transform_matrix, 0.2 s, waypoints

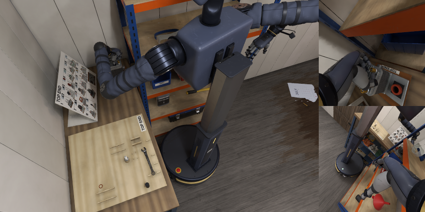R 18 -467 242, 0 0 -100, 13 99 0, 96, tips 15 -12 123, 21 106 124, 4 106 125, -13 107 122, -28 104 102. L 573 228 177, 0 1 -100, -54 84 1, 14, tips 17 -27 107, 17 -68 108, 7 -43 74, -10 -40 66, -21 -39 60. Base. Camera -420 559 1135, 47 -30 -83, -58 -81 -4
right matrix: -0.991 0.132 -0.002 0.018 0.131 0.991 0.003 -0.467 0.002 0.003 -1.000 0.242; gripper: 0.096; thumb: 0.015 -0.012 0.123; index: 0.021 0.106 0.124; middle: 0.004 0.106 0.125; ring: -0.013 0.107 0.122; little: -0.028 0.104 0.102
left matrix: -0.840 -0.543 -0.005 0.573 -0.543 0.840 0.005 0.228 0.001 0.007 -1.000 0.177; gripper: 0.014; thumb: 0.017 -0.027 0.107; index: 0.017 -0.068 0.108; middle: 0.007 -0.043 0.074; ring: -0.010 -0.040 0.066; little: -0.021 -0.039 0.060
base: 0.000 0.000 0.000

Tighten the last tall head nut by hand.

left matrix: -0.839 -0.544 -0.004 0.573 -0.544 0.839 0.006 0.228 0.000 0.007 -1.000 0.169; index: 0.016 -0.067 0.107; ring: -0.010 -0.040 0.067
